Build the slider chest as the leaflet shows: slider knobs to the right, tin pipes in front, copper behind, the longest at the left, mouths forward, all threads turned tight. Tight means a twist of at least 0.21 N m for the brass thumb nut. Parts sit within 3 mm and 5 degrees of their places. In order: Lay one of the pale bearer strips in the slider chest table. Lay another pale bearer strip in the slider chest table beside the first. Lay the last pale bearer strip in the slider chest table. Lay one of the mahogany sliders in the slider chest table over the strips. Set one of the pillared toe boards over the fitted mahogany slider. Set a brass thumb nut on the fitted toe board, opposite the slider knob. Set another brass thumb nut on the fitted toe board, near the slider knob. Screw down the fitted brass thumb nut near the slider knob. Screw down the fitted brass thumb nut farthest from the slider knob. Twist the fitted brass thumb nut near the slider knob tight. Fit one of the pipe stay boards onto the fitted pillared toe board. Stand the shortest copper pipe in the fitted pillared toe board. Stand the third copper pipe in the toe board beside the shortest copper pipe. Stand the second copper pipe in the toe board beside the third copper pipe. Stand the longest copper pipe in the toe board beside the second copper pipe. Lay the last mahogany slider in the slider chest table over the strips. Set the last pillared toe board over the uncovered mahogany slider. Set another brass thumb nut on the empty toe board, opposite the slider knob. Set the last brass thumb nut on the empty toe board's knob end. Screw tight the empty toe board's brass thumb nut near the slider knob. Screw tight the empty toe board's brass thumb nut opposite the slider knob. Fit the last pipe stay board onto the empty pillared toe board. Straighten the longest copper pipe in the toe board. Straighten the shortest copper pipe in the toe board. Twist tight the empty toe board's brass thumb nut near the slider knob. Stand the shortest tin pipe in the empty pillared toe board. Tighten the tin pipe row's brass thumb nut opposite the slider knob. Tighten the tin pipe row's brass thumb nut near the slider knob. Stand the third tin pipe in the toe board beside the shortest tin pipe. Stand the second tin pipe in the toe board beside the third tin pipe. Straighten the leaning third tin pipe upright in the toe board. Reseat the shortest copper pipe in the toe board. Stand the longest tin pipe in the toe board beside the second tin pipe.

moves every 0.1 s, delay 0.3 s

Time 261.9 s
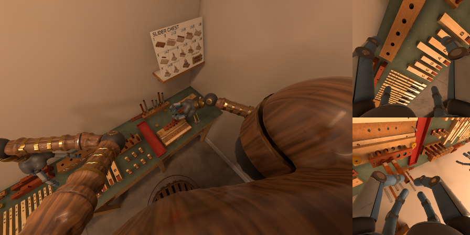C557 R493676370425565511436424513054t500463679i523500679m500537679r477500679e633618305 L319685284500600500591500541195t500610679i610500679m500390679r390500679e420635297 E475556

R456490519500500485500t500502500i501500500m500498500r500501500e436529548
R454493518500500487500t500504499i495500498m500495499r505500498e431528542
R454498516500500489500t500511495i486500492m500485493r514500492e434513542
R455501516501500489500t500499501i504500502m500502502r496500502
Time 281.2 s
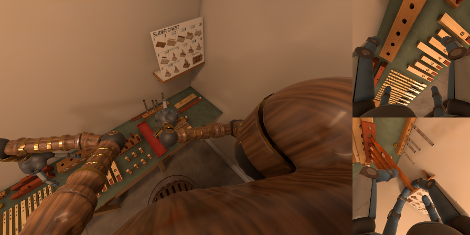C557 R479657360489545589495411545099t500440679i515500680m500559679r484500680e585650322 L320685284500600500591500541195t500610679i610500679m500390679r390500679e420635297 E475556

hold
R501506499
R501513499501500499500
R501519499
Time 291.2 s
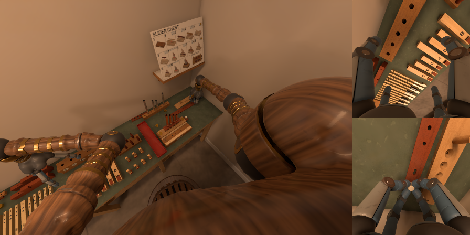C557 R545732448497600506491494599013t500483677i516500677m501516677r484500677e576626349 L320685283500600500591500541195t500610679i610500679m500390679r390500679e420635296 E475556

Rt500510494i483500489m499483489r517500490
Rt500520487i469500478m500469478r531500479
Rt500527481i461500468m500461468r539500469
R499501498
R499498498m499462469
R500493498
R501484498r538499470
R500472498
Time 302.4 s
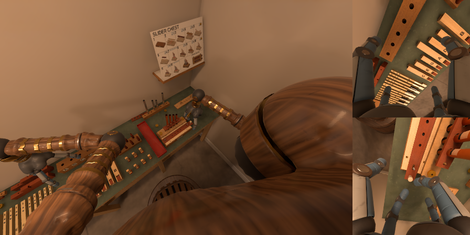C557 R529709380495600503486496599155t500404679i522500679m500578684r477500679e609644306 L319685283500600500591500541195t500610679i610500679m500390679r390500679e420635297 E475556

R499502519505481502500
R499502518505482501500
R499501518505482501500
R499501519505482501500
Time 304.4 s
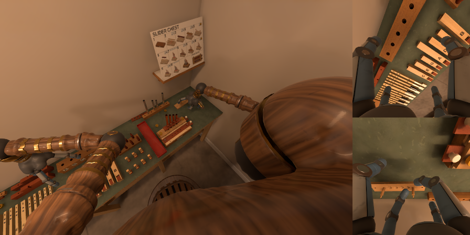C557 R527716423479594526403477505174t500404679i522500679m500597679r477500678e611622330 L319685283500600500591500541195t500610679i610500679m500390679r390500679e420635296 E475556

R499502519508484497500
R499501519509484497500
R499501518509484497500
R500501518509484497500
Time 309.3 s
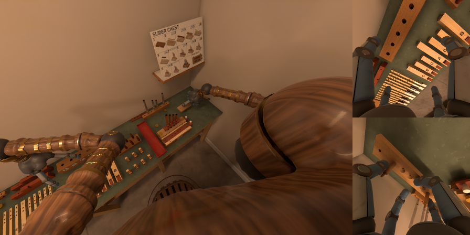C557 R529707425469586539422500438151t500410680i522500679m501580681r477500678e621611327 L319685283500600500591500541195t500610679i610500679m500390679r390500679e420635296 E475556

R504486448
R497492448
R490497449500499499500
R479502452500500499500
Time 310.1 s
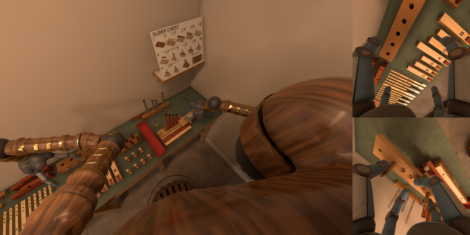C557 R529696382469586539423501437151t500410680i522500679m501580681r477500678e637613300 L319684284500600500591500541195t500610679i610500679m500390679r390500679e419635297 E475556

R460509464499502500500e478519518
R459511469
R461513475500501501500
R474515486
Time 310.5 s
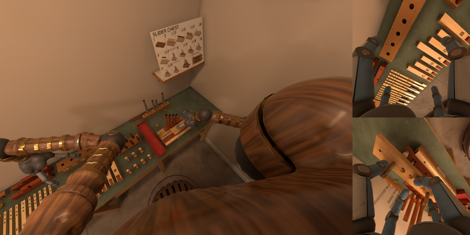C557 R513700365470587539421501438151t500410680i522500679m501581681r477500678e630626299 L319685284500600500591500541195t500610679i610500679m500390679r390500679e420635297 E475556

R489515495
R498509499
hold
hold
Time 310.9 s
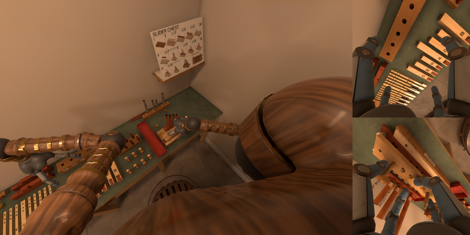C557 R498706355470587539420500440151t500410680i522500679m501581681r477500678e620637302 L320685284500600500591500541195t500610679i610500679m500390679r390500679e420635297 E475556

hold
R499500498501501501500
R498502497502502501500
R499504497
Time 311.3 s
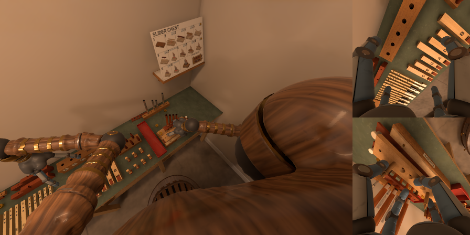C557 R497708355470587539420500440151t500410680i522500679m501581681r477500678e619637302 L319685284500600500591500541195t500610679i610500679m500390679r390500679e420635297 E475556

R500507499
R500510499
R500513499t500507499m499493499e496506497
R500511499t500511497m498493499e496506496
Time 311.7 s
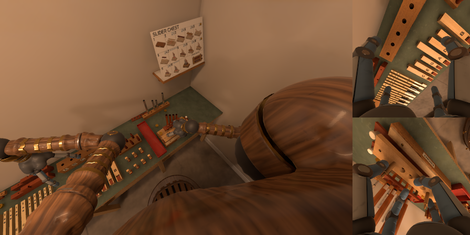C557 R497709355470586541419500441151t500410680i522500679m501581681r477500678e619639301 L319685284500600500591500541195t500610679i610500679m500390679r390500679e420635297 E475556

R501507499t500513496
R500503499t500514497m497489499
Rt500513500
Rt500512504
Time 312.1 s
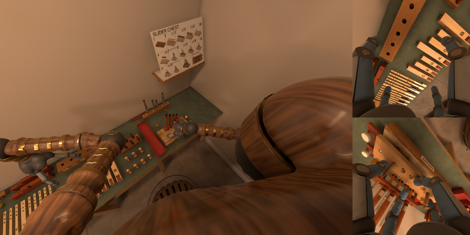C557 R497715355470586541419500441152t500411678i522500679m500583680r477500678e618640299 L319685284500600500591500541195t500610679i610500679m500390679r390500679e420635297 E475556

hold
R499498498
R499494498
R499488498
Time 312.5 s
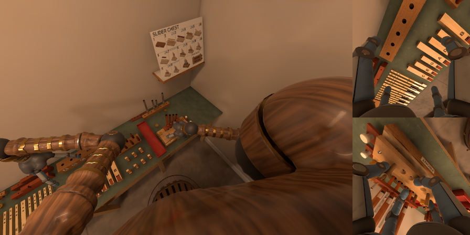C557 R497716355470586541419500441151t500414677i522500679m499585679r477500678e617640299 L319685284500600500591500541195t500610679i610500679m500390679r390500679e420635297 E475556

R499486498
R499485498
R499486498
R499487498
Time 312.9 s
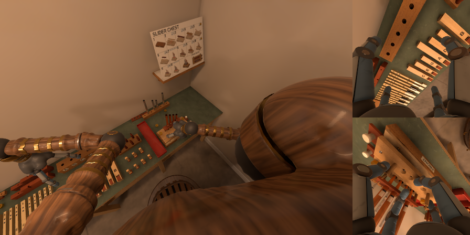C557 R497714355470586541419501441151t500414679i522500679m499585679r477500678e618640299 L319685284500600500591500541195t500610679i610500679m500390679r390500679e420635297 E475556

R500491499
hold
hold
R500499499
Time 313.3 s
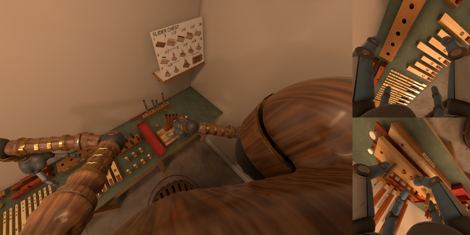C557 R497709355470586541419500441151t500415679i522500679m498586679r477500678e619639301 L319685284500600500591500541195t500610679i610500679m500390679r390500679e420635297 E475556

hold
R501500499500500499500
R502502500
R502503501500500499500
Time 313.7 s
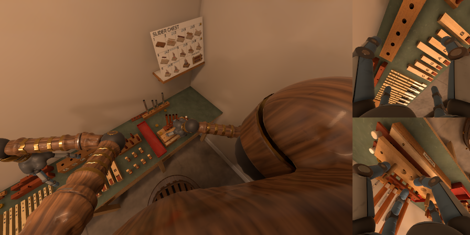C557 R497708355470586541419500441151t500415679i522500679m498586679r477500678e619638301 L319685284500600500591500541195t500610679i610500679m500390679r390500679e420635297 E475556

R502503500
R501504499e497503499
R500507499e497504498
R500510499e496504499
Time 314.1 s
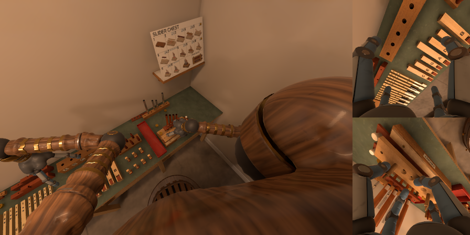C557 R498709355471587541419501441151t500415679i522500679m498586679r477500678e619638302 L319685284500600500591500541195t500610679i610500679m500390679r390500679e420635297 E475556

R500511499e496504499
R500511498e496503499
R500508498e497502500
R501503499500500500500e497501501
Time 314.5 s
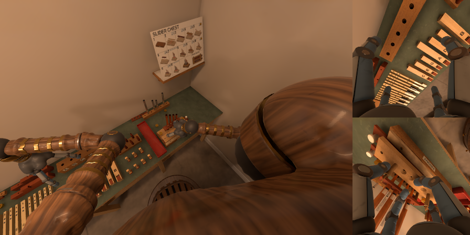C557 R498713356471587541419501441151t500415679i522500679m498586679r477500678e618639301 L319685284500600500591500541195t500610679i610500679m500390679r390500679e420635297 E475556

R501500499e498501501
R500499499
hold
Rt500488500m500509500
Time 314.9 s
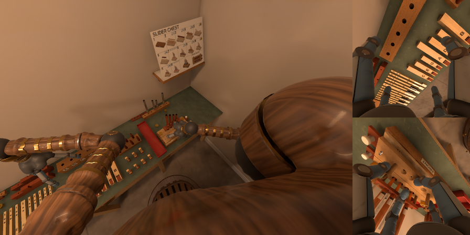C557 R498716355471587541419501441151t500415679i522500679m498586679r477500678e618640300 L319685284500600500591500541195t500610679i610500679m500390679r390500679e420635297 E475556

Rt500485499m500511499
Rt500482497m500513498
Rt500489498m501510499
Rt500499500m501503500
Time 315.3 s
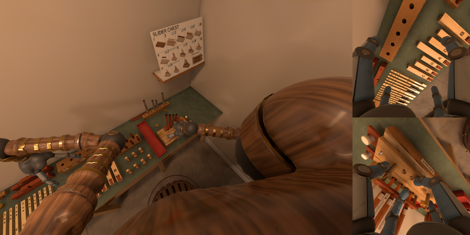C557 R498716355471587541419501441158t500411680i522500679m498589679r477500678e618640300 L319685284500600500591500541195t500610679i610500679m500390679r390500679e420635297 E475556

Rt500505501m502499501
Rt500507501
hold
hold
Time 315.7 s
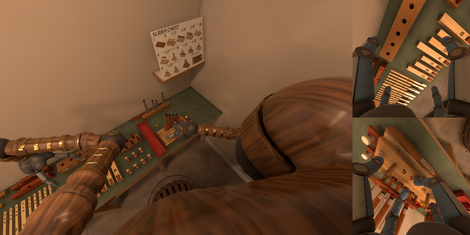C557 R498716355471587541419501441184t500397678i522500679m499600678r477500678e618640300 L319685284500600500591500541195t500610679i610500679m500390679r390500679e420635297 E475556

hold
R503489495
R506479491
R510473487
R512473482e516476512
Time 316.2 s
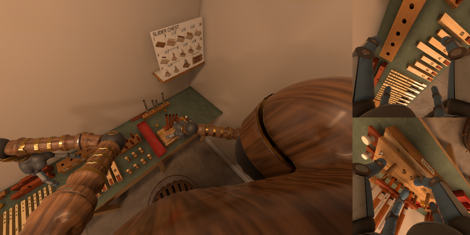C557 R498716355471587541419501441175t500403679i522500679m500598679r477500678e618640300 L319685284500600500591500541195t500610679i610500679m500390679r390500679e420635297 E475556

R518482475e520468513
R520492472e520468509
R514497481e512479506
R505499492e503492505
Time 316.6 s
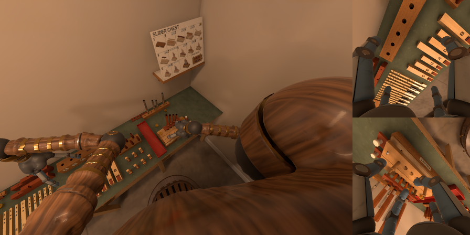C557 R502706350471587541419501441175t500403679i522500679m500598679r477500678e624633301 L319685284500600500591500541195t500610679i610500679m500390679r390500679e420635297 E475556

Re498499504
hold
hold
hold
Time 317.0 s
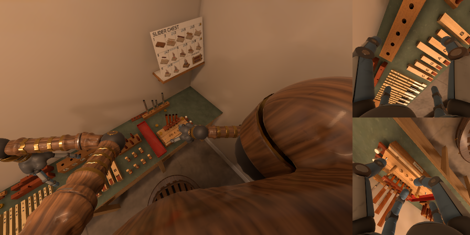C557 R508704343471587541419501441175t500403679i522500679m500598679r477500678e629624303 L319685284500600500591500541195t500610679i610500679m500390679r390500679e420635297 E475556

Rt500533502m500481503r492500500
Rt500530503r490500501
Rt500523504m500484503r481500506
Rt500517503m500487503r481500506
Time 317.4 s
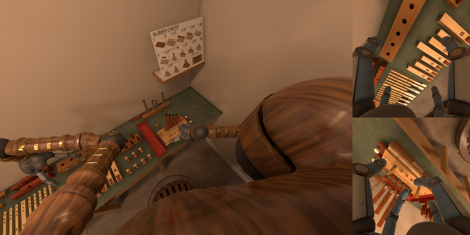C557 R508704343471587541419501441175t500403679i522500679m500598679r477500678e630624303 L319685284500600500591500541195t500610679i610500679m500390679r390500679e420635297 E475556

Rt500518502m500487502r481500505
Rt500521500m500486502r481500504
Rt500522498m500486501r480500503
Rt500522497m500486501r480500502
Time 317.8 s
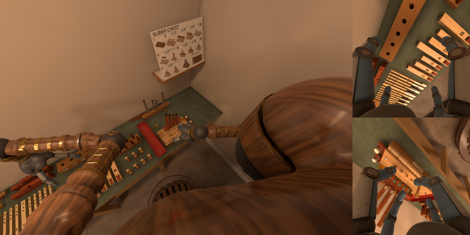C557 R508704343471587541419501441128t500433683i522500679m500580682r464500682e629624303 L319685284500600500591500541195t500610679i610500679m500390679r390500679e420635297 E475556

Rt500522495m500486500r480500500
Rm500486499r480500499
Rt500508498m500486499r480500498
Rm500486499r480500497
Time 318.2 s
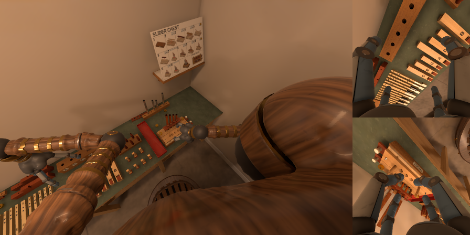C557 R508704343471587541419501441079t500463682i522500679m500562684r437500687e629624303 L319685284500600500591500541195t500610679i610500679m500390679r390500679e420635297 E475556

R502499501500500499500m500487499r480500496
R514499510499498497500m500487498r480500495
R527499520499497495500m500486497r480500494e512471513
R531498527499496493500m500486497r483500494e512466517
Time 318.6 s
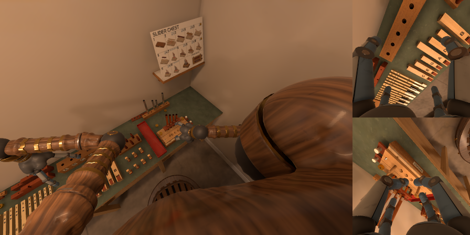C557 R508704343471587541419501441048t500477679i522500679m500545683r414500686e629624303 L319685284500600500591500541195t500610679i610500679m500390679r390500679e420635297 E475556

R529498529499495492500m500488497r485500493
R523498532498495492500r488500494
R517499536498495491500r489500493
R508499539497494490500r488500493
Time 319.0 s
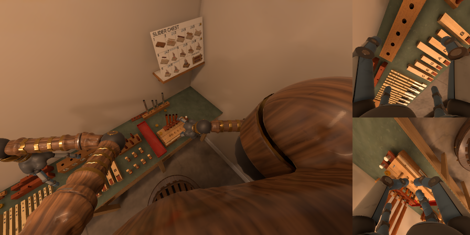C557 R517704350476589538422506438032t500478679i522500679m500530681r390500680e633614308 L319685284500600500591500541195t500610679i610500679m500390679r390500679e420635297 E475556

R500499541497494490500r488500492
R495500541497493490500r488500492
R492501541497493490500r489500492
R489502540496493490500r492500494
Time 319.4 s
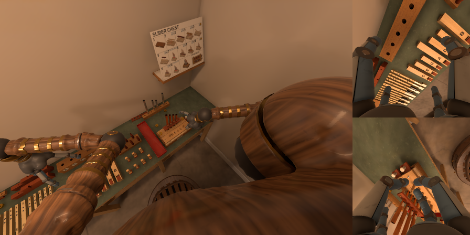C557 R525704366485593533429513431025t500478679i522500679m500522679r376500672e630599323 L319685284500600500591500541195t500610679i610500679m500390679r390500679e420635297 E475556

R487503539496494490500r495500496
R485504539496494491500
R483506537496493492500
R478507533495493492500
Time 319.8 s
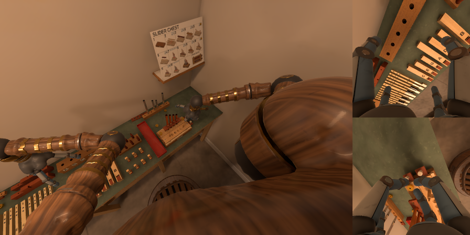C557 R523705384496596526439519423025t500478679i522500679m500522679r363500663e616590343 L319685283500600500591500541195t500610679i610500679m500390679r390500679e420635296 E475556

R474509528495493491500
R468511518496493490500
R465514508497493490500
R463516499497493490500
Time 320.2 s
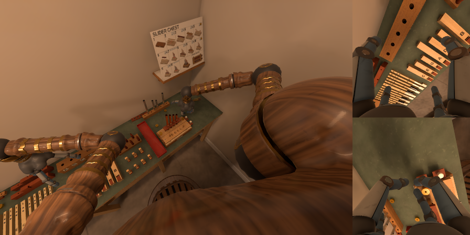C557 R516709400507598519450519416025t500478679i522500679m500522679r361500661e597587357 L320685283500600500591500541195t500610679i610500679m500390679r390500679e420635296 E475556

R464516492498493490500
R468517488498494491500
R474516488499495493500
R489514497500497496500
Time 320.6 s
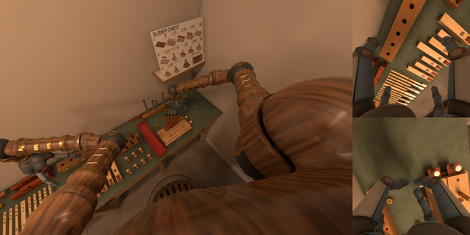C557 R502715405519597513462520410025t500478679i522500679m500522679r360500661e572591365 L320685283500600500591500541195t500610679i610500679m500390679r390500679e421635296 E475556

R503511508e487507499
R511510514500500500500
R510509514
R507505508
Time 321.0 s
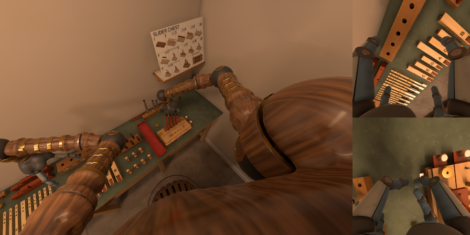C557 R492722402529595512471521407025t500478679i522500679m500522679r360500661e555597367 L320685283500600500591500541195t500610679i610500679m500390679r390500679e421635296 E475556

hold
hold
hold
R500503499
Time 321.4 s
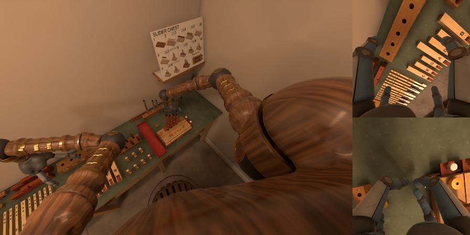C557 R495726408529595512471521406025t500478679i522500679m500522679r360500661e554599366 L320685283500600500591500541195t500610679i610500679m500390679r390500679e420635296 E475556

R500508499
R500510499500499500500
R501509500
R508505502
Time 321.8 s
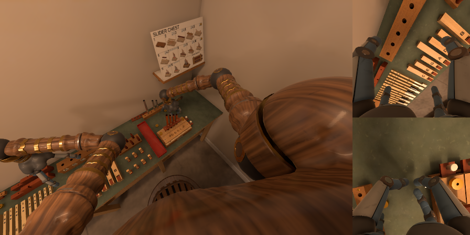C557 R496727408529595512471521407025t500478679i522500679m500522679r360500661e554600366 L320685283500600500591500541195t500610679i610500679m500390679r390500679e421635296 E475556

R516501505
R520498507
R520499507e509497500
R520499507r501500501
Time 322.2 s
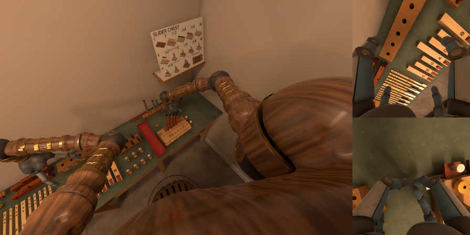C557 R497731408529595512472521406025t500478679i522500679m500522679r360500661e554602365 L320685283500600500591500541195t500610679i610500679m500390679r390500679e421635296 E475556

R518499507
R519499507r501500500
R519499507
R519498507
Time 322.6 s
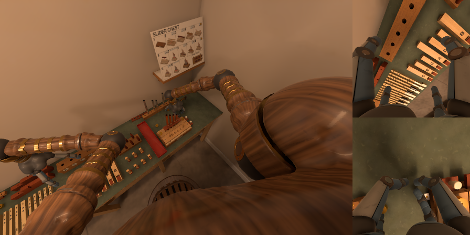C557 R504731411529595512472521406025t500478679i522500679m500522679r360500661e560601365 L320685283500600500591500541195t500610679i610500679m500390679r390500679e420635296 E475556

R518498506r499500500
R510494503r498500499
R502490500e498493503
R497487498
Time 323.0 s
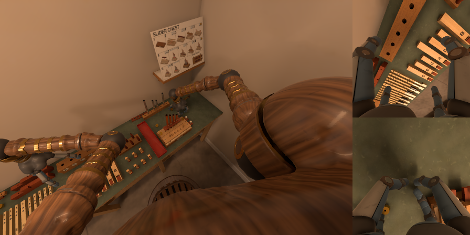C557 R513731415529595512472521406025t500478679i522500679m500522679r362500662e565600364 L320685283500600500591500541195t500610679i610500679m500390679r390500679e420635296 E475556

R497488498
R498492499
hold
hold
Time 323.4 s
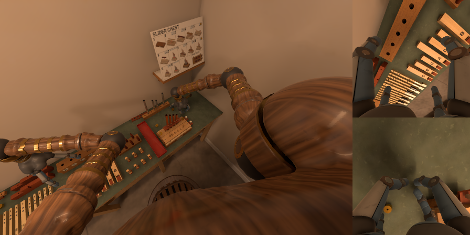C557 R516727416529595512472521406025t500478679i522500679m500522679r360500661e567597365 L320685283500600500591500541195t500610679i610500679m500390679r390500679e420635296 E475556

hold
R484499489499499502500
R471499480497498504500
R477499484
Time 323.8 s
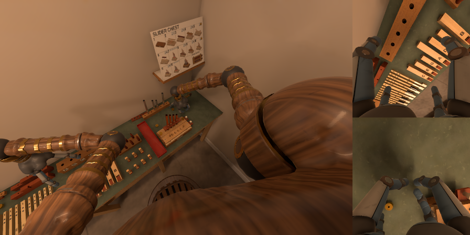C557 R515726416529595512472521406025t500478679i522500679m500522679r360500661e568596365 L320685283500600500591500541195t500610679i610500679m500390679r390500679e420635296 E475556

hold
hold
hold
R500499499500500501500
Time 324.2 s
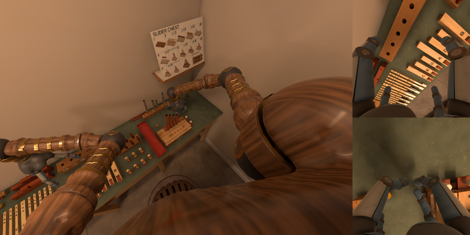C557 R507726411526596511473518405025t500478679i522500679m500522679r360500661e566597365 L320685283500600500591500541195t500610679i610500679m500390679r390500679e421635296 E475556

Rt500511500i507500500m500505500r501500500
Rt500522490r514500510
Rt500525486r517500511
Rt500527481r518500510
